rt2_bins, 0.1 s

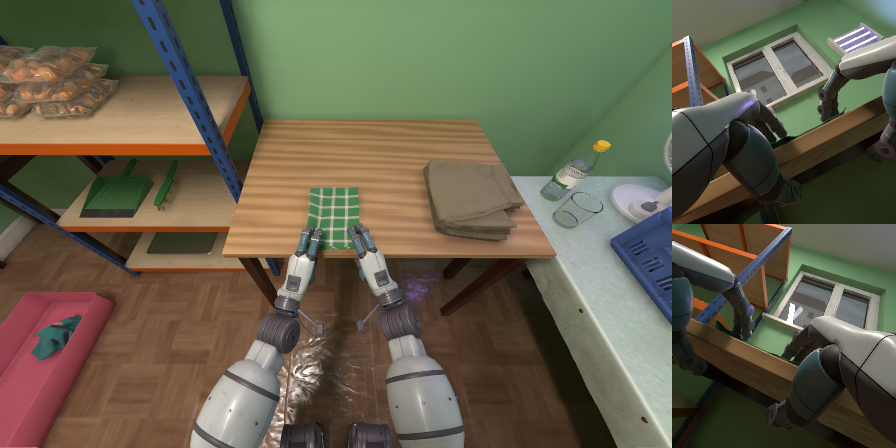R 584 -58 755, 87 34 -34, 32 12 94, 75, tips 21 10 153, 30 105 155, 6 105 154. L 574 62 763, 91 -23 -34, -33 8 -94, 75, tips 22 -10 153, 30 -106 154, 5 -106 155. Base. Head 0 54. Camera 208 0 1382, 58 0 -81, 0 -100 0

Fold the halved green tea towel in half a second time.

0 128 128 125 128 128 128 96 128 128 128 128 128 128 128 128 128 128 128 123 128 128 128 94 128 128 128 128 128 128 128 128 128 128 128 128 128 128
